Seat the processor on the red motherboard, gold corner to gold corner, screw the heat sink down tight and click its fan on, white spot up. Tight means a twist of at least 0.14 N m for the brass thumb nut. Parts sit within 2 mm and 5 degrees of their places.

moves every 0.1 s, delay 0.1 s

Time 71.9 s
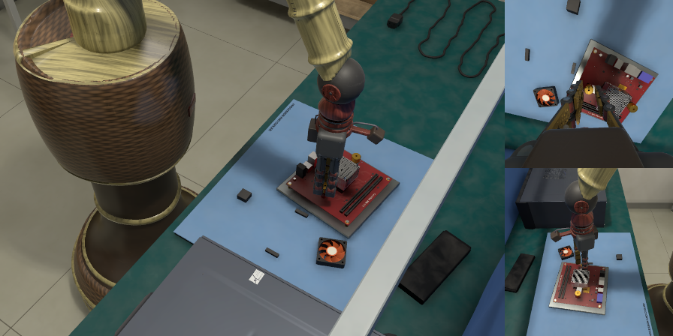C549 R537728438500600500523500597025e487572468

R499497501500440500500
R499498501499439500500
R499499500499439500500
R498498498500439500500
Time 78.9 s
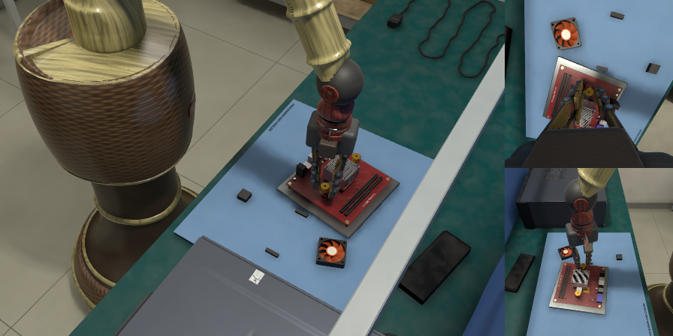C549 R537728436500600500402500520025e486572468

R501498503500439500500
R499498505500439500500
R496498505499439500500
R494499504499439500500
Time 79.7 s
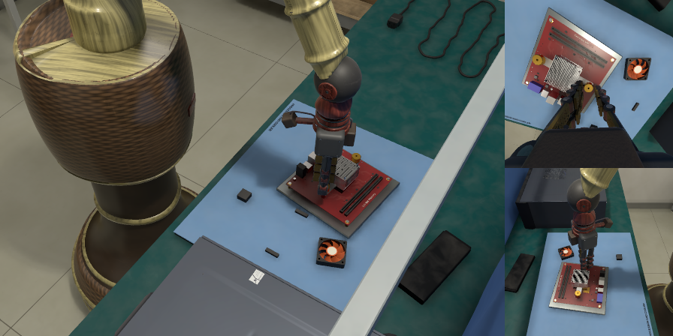C549 R536728438500600500496500400025e486571468

R502498500499439500500
R503498503499439500500
R502498503499439500500
R501498502500439500500
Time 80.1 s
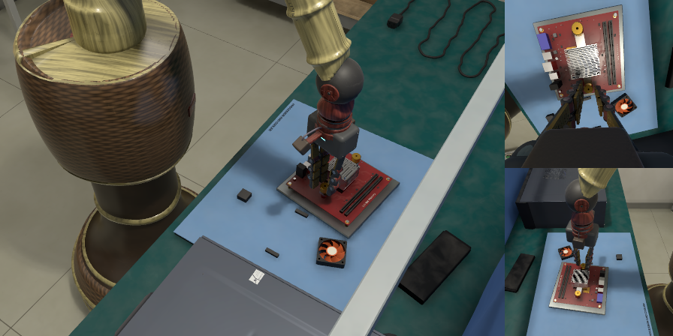C549 R537728437500600500574500432025e486572468

R499499501500439500500
R499498501500439500500
R499498501499439500500
R499498501499442500491
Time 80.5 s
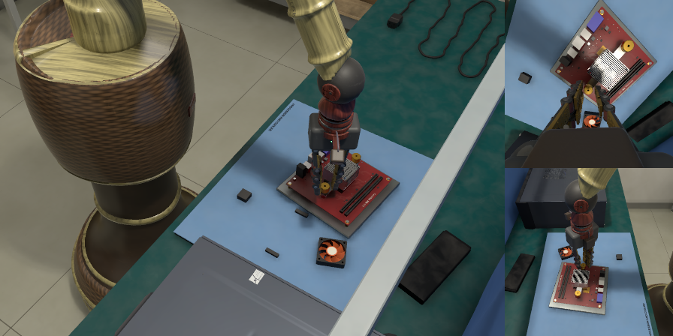C549 R537728438500600501599500512025e487572468

R499500501500460500500
R499500501500484500500
R499500500500517500500
R499499501500544500500
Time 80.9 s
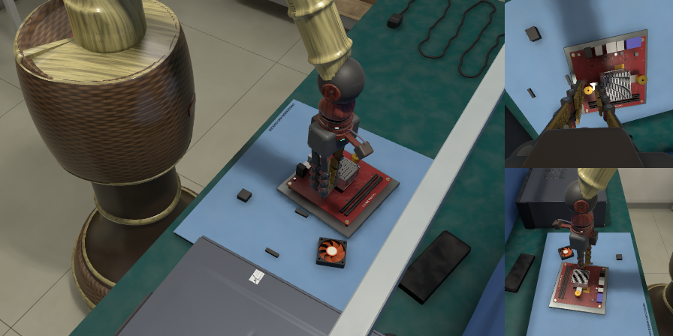C549 R537728438500600500578500562022e487572468

R500498501500559499500
R500498501500562499500
R500498501500562499495
R500498501500562500500
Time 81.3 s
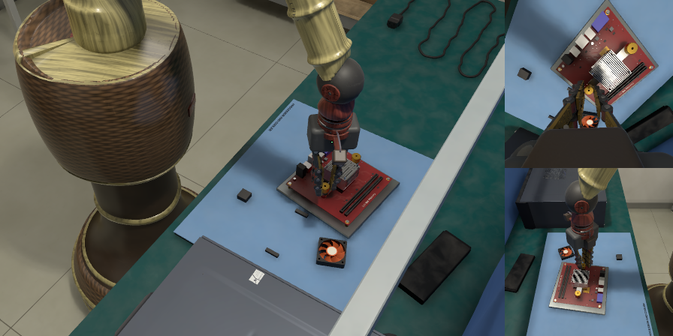C549 R537728438500600500599500486019e487572468

R500498501501562499500
R500498501501562499500
R500498501500562499500
R501498501500562500500
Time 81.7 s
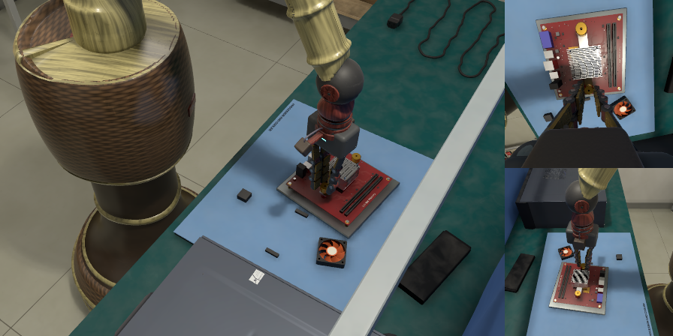C549 R537729438500600500552500415019e487572468

R500498500500562500500
R500498500500562499500
R500498500500562499500
R500498500500562499500
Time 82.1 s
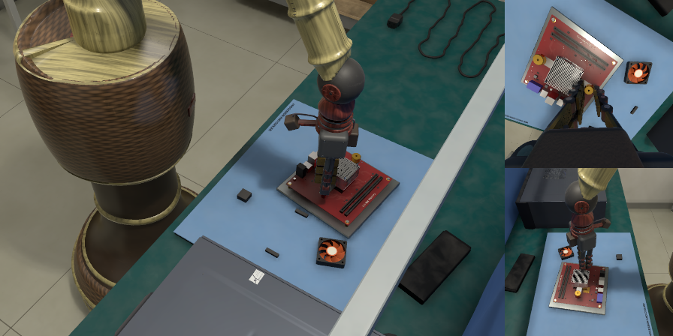C549 R537729438499600500479500402019e487572468

R500498500500561499500
R500498500500561499500
R500498500500562499500
R500498500500562499500
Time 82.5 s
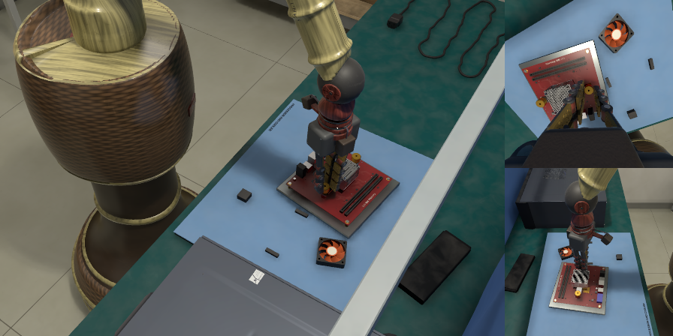C549 R537729438499600500412499453019e487572468

R500498500500562499500
R500498500500563500500
R499498500500562500500
R499498501500562499500
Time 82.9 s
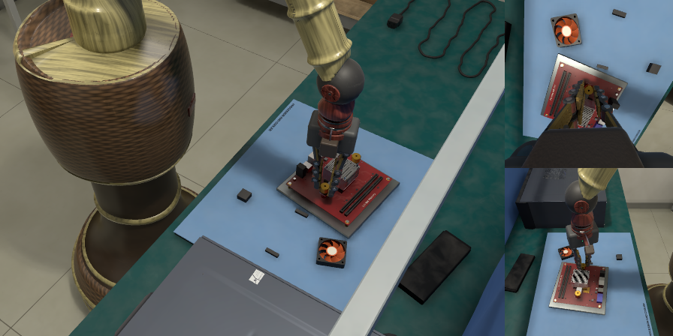C549 R537729438500600500408499538019e487572468

R499498501500562499500
R499498501500562500500
R499498501500562500500
R500498501500558500510
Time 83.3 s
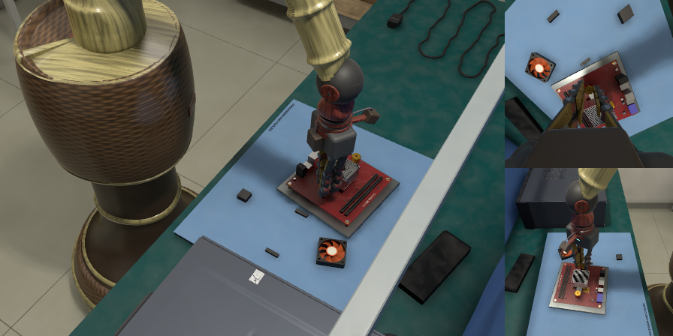C549 R537729438500600500481500598019e487572468

R499498501500538500506
hold
hold
hold
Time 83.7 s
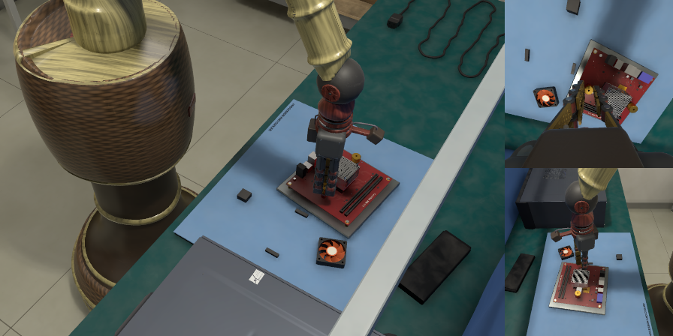C549 R537729438500600500525500597019e487572468

hold
hold
hold
R500497501500476500500
R499496501500451500500
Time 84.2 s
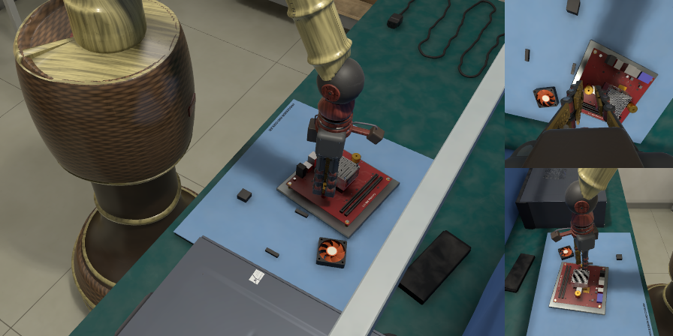C549 R537729438500600500525500597025e487572468

R499496501499438500500
R498498500499437500500
R498498499500437500500
R498499497500437500500
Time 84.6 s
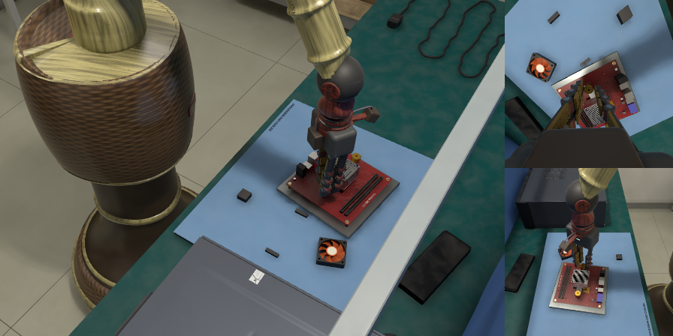C549 R537728438500600500450500587025e486572469

R499498497500437500500
R500499497499437500500
R502498499499437500500
R502498501499437501500
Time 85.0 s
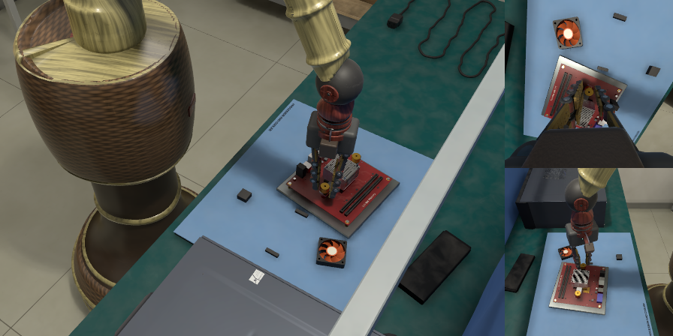C549 R537728436500600500401500516025e486572468

R500498504500437501500
R498498506500438500500
R495498505500438500500
R494498503499437500500
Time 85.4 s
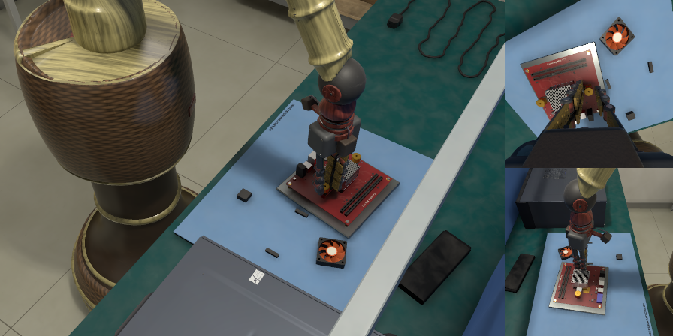C549 R537728438500600500433500426025e486572468

R495499501499437500500
R498499499500437500500
R501499498500437500500
R502500499499437500500
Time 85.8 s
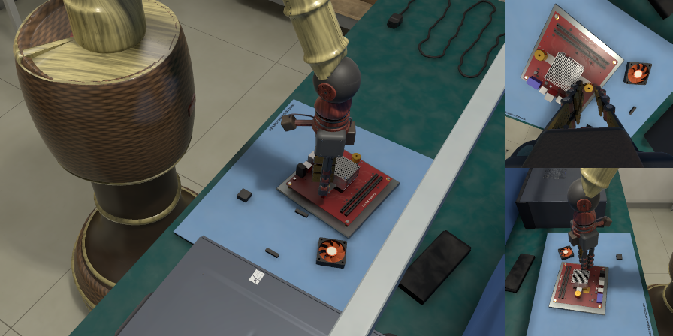C549 R536728437500600500516500401025e486572468

R502500501499437500500
R502499503499441500475
R502498503500462500500
R500498502500485500500
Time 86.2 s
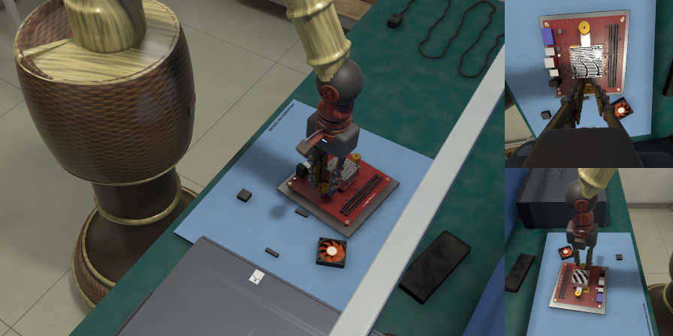C549 R537728437500600500580500440025e486572468

hold
hold
hold
hold
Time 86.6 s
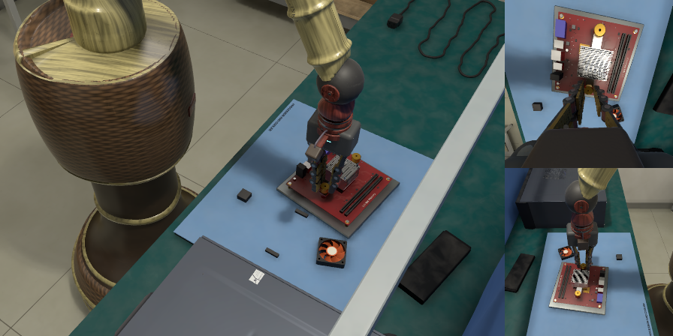C549 R537728438500600501587500451019e486572468

hold
hold
hold
R500498500500504500500
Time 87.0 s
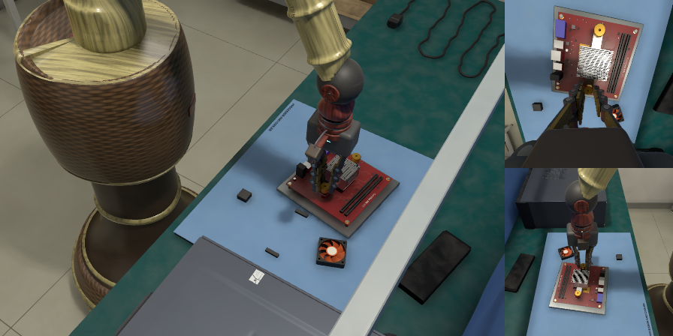C549 R537728438500600500587500451018e486572468

R500498500500524500500
R500498500500547500500
R500498500500560500500
R499498500500563500500
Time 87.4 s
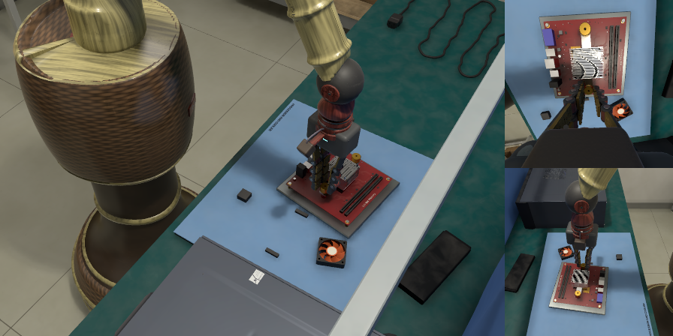C549 R537729438500600500567500425018e487572468

R499498500500563500500
R499498501500563500500
R499498501501563499500
R499498501501563499500
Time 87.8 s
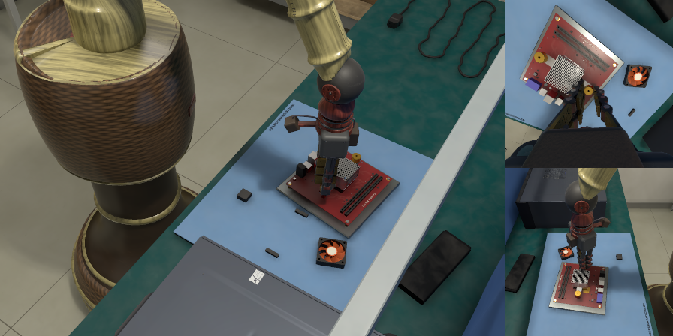C549 R537729438500600500473500404018e487572468

R499498501500563499500
R499498501500563499500
R500498501501563499500
R500498501501563499500
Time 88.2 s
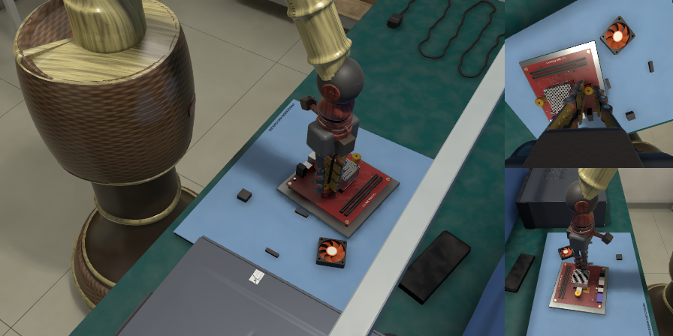C549 R537729438500600499408499460018e487572468

R500498501501563499500
R500498501500563499500
R500498501500563499500
R500498501500563499500
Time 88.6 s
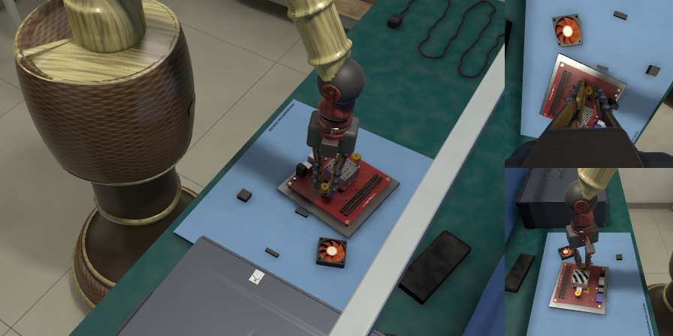C549 R537729438499600500407499536018e487572468

R500498501500564499500
R500498501500564499500
R499498501500564499500
R499498501500560500500
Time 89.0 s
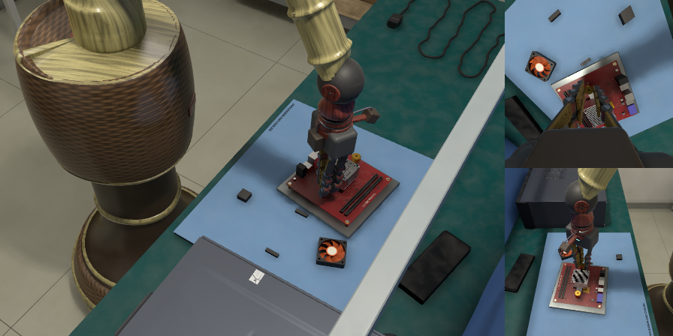C549 R537729438500600500479500598019e486572468

R500498501500540500500
hold
hold
hold
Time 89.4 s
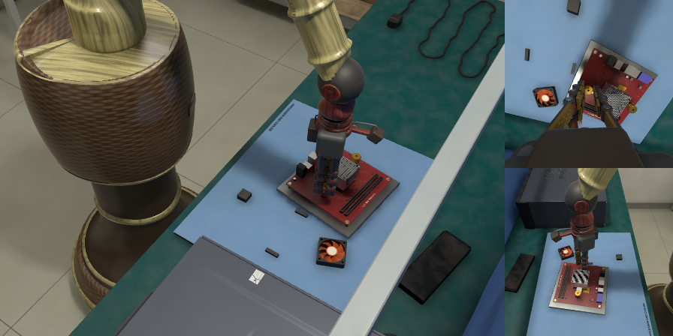C549 R537729438500600500524500597018e487572468

R499498501500501500510
R499498501500501500507
hold
hold
R499499501
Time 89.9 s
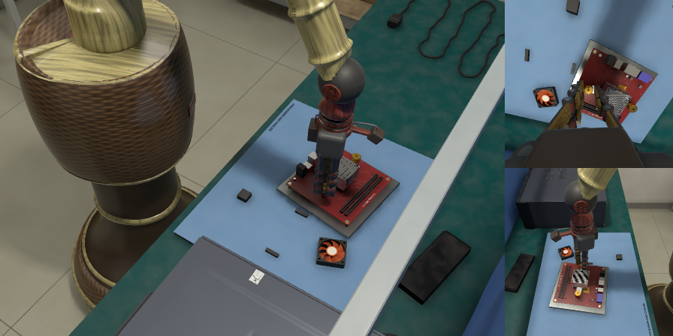C549 R537728438499600500525500597025e487572468

hold
hold
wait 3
R499490501
R499481500
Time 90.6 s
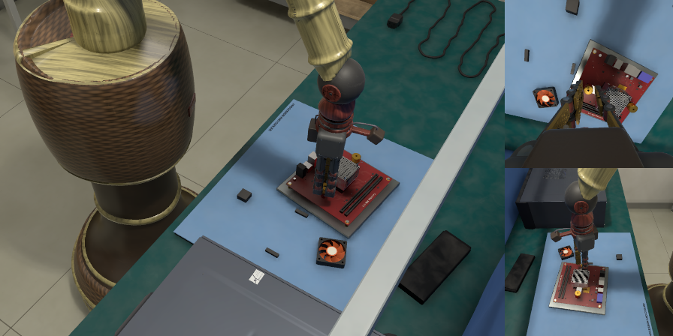C549 R537729438499600500525500597025e487572468

R499470499499497499500
R499468497500493500540
R500476490500485500540
R501489482500475501540
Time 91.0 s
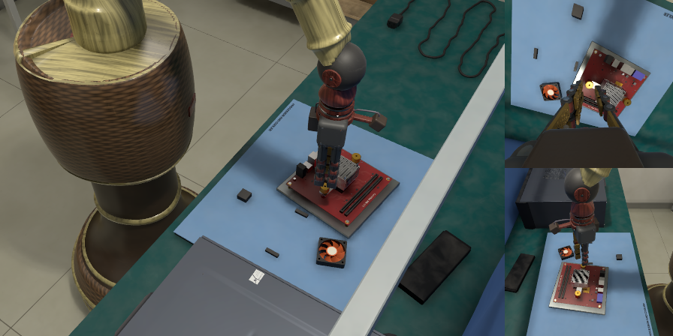C549 R537719437500600500521500598025e482566471

R501498473500462501540
R501499466500452500540
R501499463500446500533
R500500462499443500500
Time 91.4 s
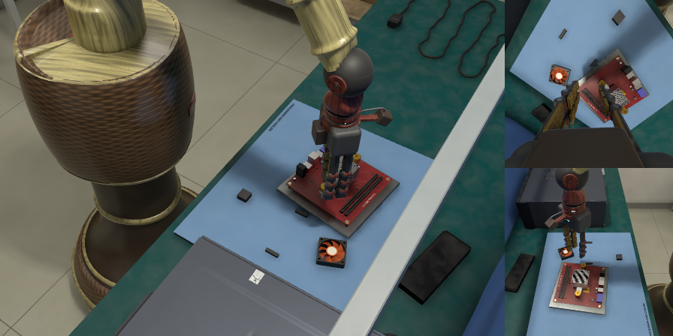C549 R538717427500600500472500596046e482567466

R501507463499444500500
R501516466499448500500
R500528472499458500500
R500533479499468500500
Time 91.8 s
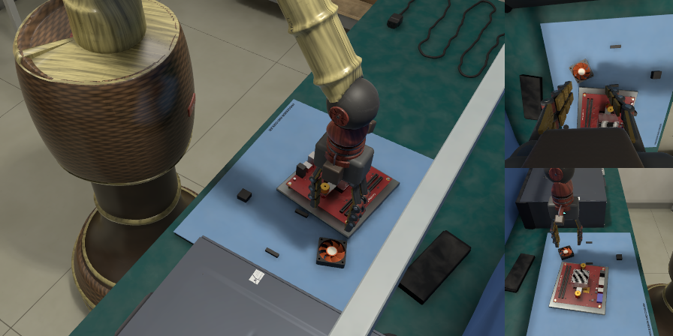C549 R539720412500600501413499549071e483574457

R500528488499480500500
R500518495499490499500
R499507499499497499500
hold
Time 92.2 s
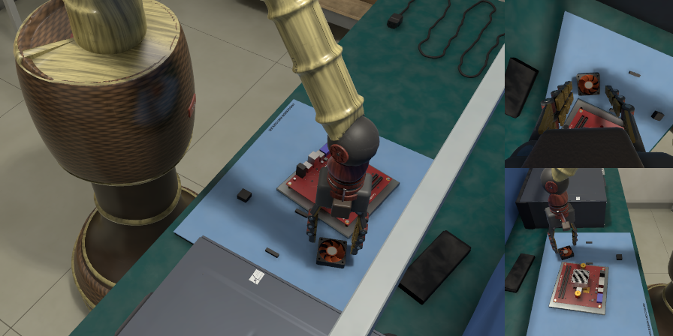C549 R539732405500600501402500518071e487583450

hold
hold
R500506502
R500513502
